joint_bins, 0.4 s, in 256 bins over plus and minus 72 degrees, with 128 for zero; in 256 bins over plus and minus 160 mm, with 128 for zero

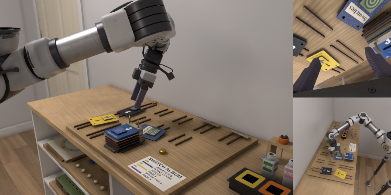R joints 45 110 -104 99 -49 80 74, 682 69 124, -35 19 -92, -49 -87 1, 82. Torso joints 645. Base. Camera 127 -674 448, 60 73 -32, 77 -64 -2

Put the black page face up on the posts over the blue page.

106 128 119 121 106 108 198 112 129 128 128 128
